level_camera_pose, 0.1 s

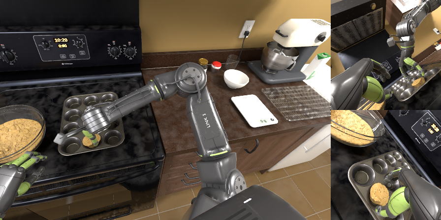R -235 596 384, 1 100 0, -65 0 76, 58, tips 15 9 125, 24 82 125, 6 83 126, -10 40 66, -21 39 60. L -327 529 233, 14 57 81, -8 82 -57, 23, tips 15 -28 124, 23 -66 125, 6 -65 125, -10 -40 66, -21 -39 60. Camera 1570, 7 73 68, 100 -10 0
R441649346501600500435500576058t500500500i500500500m500500500r500500500l500500500 L418632308514557581492582443023t500500500i500500500m500500500r500500500l500500500

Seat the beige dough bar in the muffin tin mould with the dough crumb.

R441649346501600500435500576039t500510500i500488500m500488500l500500499 L418632308514557581492582443022t500500499r500500499l500500499
